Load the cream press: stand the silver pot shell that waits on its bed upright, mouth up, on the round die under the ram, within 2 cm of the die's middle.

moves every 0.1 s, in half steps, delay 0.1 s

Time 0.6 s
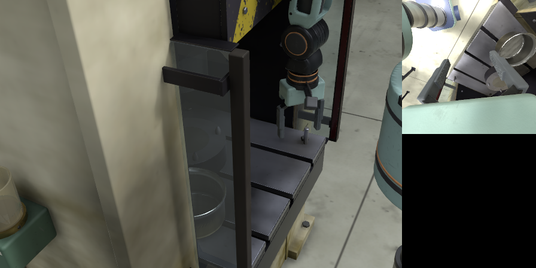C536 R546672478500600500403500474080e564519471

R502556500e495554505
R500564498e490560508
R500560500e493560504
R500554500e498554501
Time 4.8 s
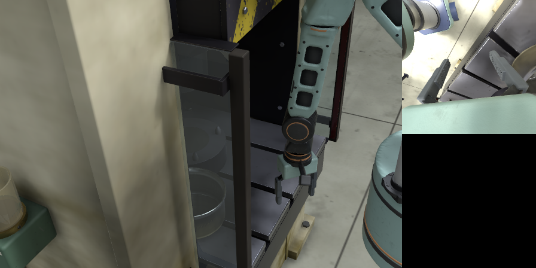C536 R546725478500600500403500474080e566572474

R491486504496516501463e512490528
R484478506491524502500e519486531
R479470509489534502500e526482539
R474466512487538503500e531482544
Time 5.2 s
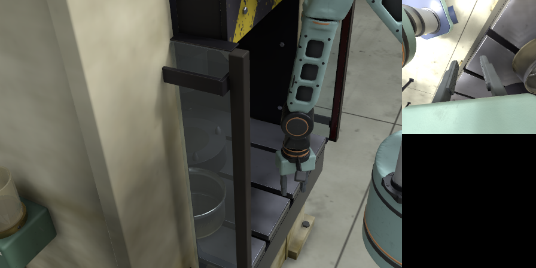C536 R545723479500600498402499482040e568571479

R474466514487542503500
R472466514486544505500
R474466512486544505500
R472466512486544505500
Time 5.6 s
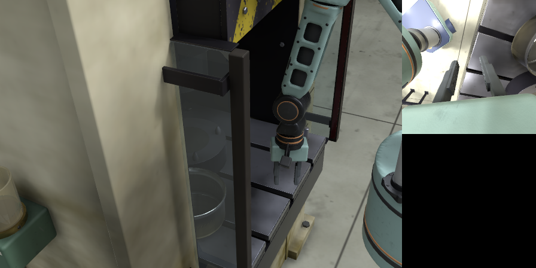C536 R540717481496599490401497510039e573568486

R472466514486542505500
R470468515486542505500
R470468515488542505500
R472468516488544505500
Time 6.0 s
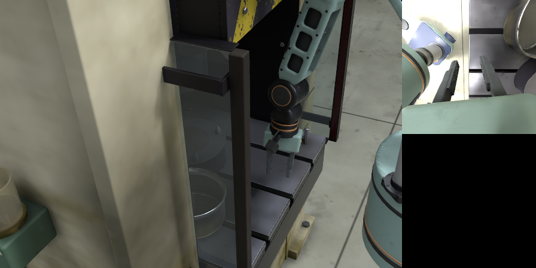C536 R535711484489598484406495535039e579565491

R472468514488544507500
R470468515488544507500
R469470517487542509500
R469470517487542509500
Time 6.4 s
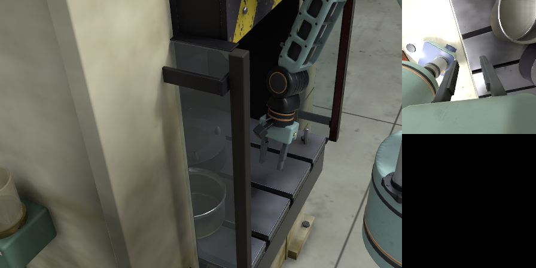C536 R530705487481596481419495559039e584563494

R471470518489542510500
R471470518490542508500
R470472515490544508500
R469474517489544510500
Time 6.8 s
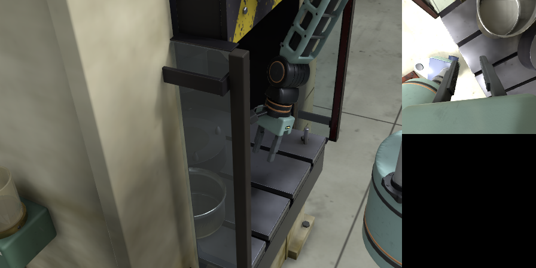C536 R526701489472594481434496575039e588561497

R471474520491544510500
R473472520491542510500
R471472520491542510500
R469474517491542512500
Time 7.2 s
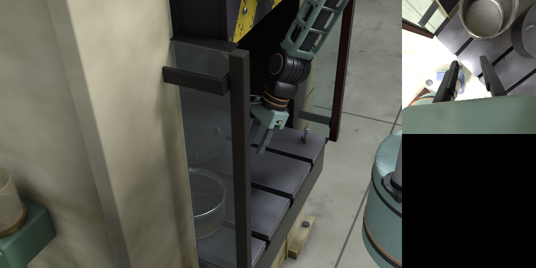C536 R520696493461591485460498591039e592560499

R471476520491544512500
R470476524491544512500
R472476524491542510500e528514564
R472476524493542511500e524518561
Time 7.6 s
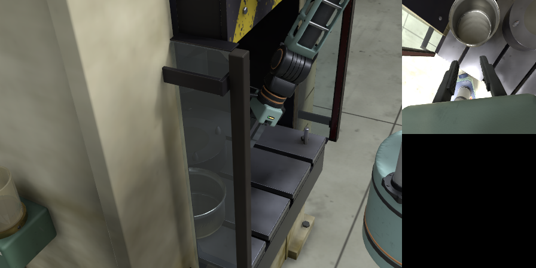C536 R515692496452587492485501599039e596561507

R472476524493542513500e520520556
R472476522493544513500e516522553
R473476520493544513500e510520545
R473478520493544513500e503520538
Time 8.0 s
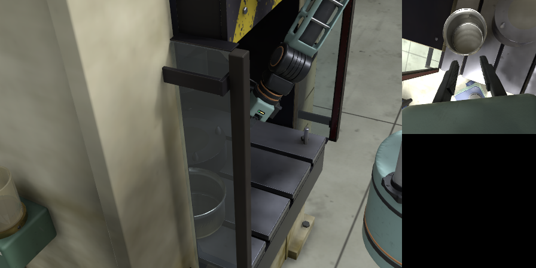C536 R510688501445584501510505599039e600564517

R472480522493542513500
R474480523493542513500
R476482521495540511500
R479484520495538511500
